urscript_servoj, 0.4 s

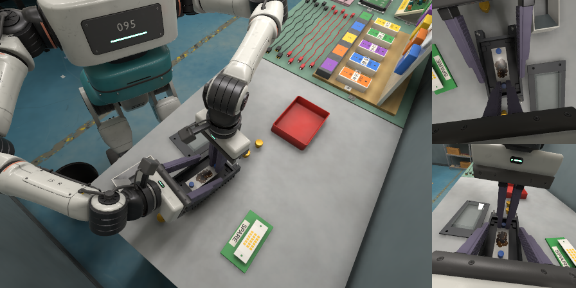R joints 78 30 -78 71 -44 64 -73, 532 19 56, -13 87 -47, 99 15 0, 75. L joints 109 13 -105 72 -69 86 -25, 525 56 45, 0 0 -100, -99 -16 0, 12. Torso joints 201. Base. Camera 762 -142 613, -43 34 -84, 53 85 7
servoj([1.3617, 0.5267, -1.3664, 1.2310, -0.7668, 1.1253, -1.2737]) # right
rq_move(105) # right
servoj([1.8972, 0.2318, -1.8393, 1.2628, -1.2111, 1.4925, -0.4412]) # left
rq_move(231) # left
set_torso([0.201])
set_base([0.000, 0.000, 0.0000])

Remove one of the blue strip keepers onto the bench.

servoj([1.3569, 0.5229, -1.3860, 1.2310, -0.7949, 1.1200, -1.2767]) # right
servoj([1.9170, 0.2249, -1.8229, 1.2366, -1.1933, 1.5286, -0.4549]) # left
rq_move(255) # left
